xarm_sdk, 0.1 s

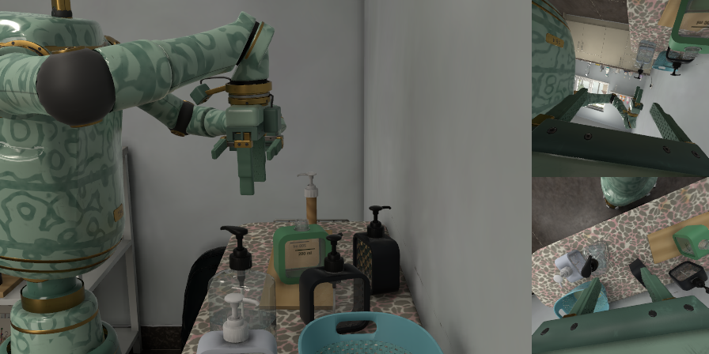R 451 -252 1031, 1 2 -100, 14 99 2, 70. L 393 118 1003, -19 -97 -17, 98 -19 1, 110. Base. Camera 553 -1241 1260, -8 97 -22, 100 8 -3
right.set_servo_cartesian([451.3, -252.1, 1030.7, 178.6, 0.4, 172.1])
right.set_gripper_position(541)
left.set_servo_cartesian([392.6, 118.5, 1003.1, 177.9, 80.0, 76.7])
left.set_gripper_position(849)
base.move(0.0, 0.0, 0.0)

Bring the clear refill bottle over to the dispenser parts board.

right.set_servo_cartesian([439.4, -300.4, 1030.2, 179.0, 0.1, 168.6])
left.set_servo_cartesian([392.7, 118.6, 1003.4, 177.6, 80.0, 76.4])
base.move(0.1, 0.1, 0.0)
